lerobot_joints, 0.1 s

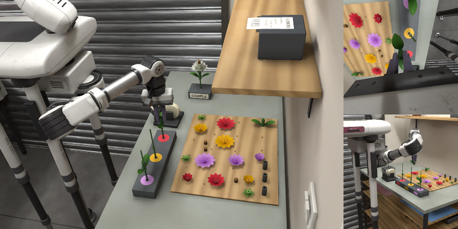R joints 81 111 -64 132 -57 94 -44, 545 -38 242, 1 1 -100, -98 -18 -1, 14. Torso joints 636. Base. Camera 910 -976 997, -26 76 -60, 96 25 -10
{"j1.pos": 81.3, "j2.pos": 111.1, "j3.pos": -63.5, "j4.pos": 131.5, "j5.pos": -57.0, "j6.pos": 93.6, "j7.pos": -44.0, "grip.pos": 12, "t1.pos": 635.7, "forward.pos": 0.0, "left.pos": 0.0, "turn_left.pos": 0.0}

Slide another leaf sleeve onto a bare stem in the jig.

{"j1.pos": 89.4, "j2.pos": 110.7, "j3.pos": -58.4, "j4.pos": 135.0, "j5.pos": -52.8, "j6.pos": 95.4, "j7.pos": -39.0, "grip.pos": 9, "t1.pos": 635.6, "forward.pos": -0.2, "left.pos": -0.1, "turn_left.pos": 0.0}
